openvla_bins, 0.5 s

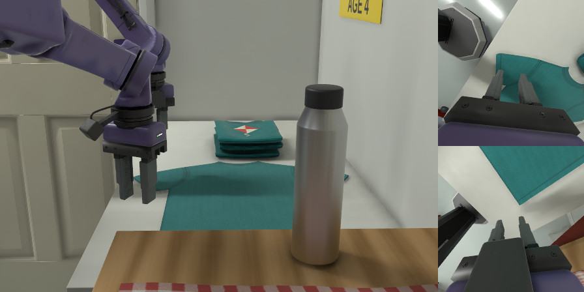R -139 79 834, 0 96 30, 91 12 -40, 34. L -155 -22 1153, 0 95 30, 88 -15 46, 35. Base. Camera 425, 0 -95 -30

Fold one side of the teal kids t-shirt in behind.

150 149 136 129 82 114 93 118 153 128 128 178 144 94 128 128 128
